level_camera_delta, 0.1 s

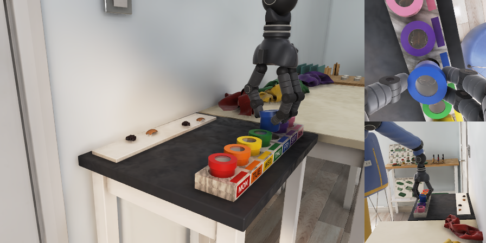R 216 184 709, 0 100 0, 57 0 -82, 41, tips 0 -32 176, 15 32 178, -15 31 178. Camera 274, 0 28 96, 100 -1 0

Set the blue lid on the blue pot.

R500502500500500500485t500510498i500491498m500492498
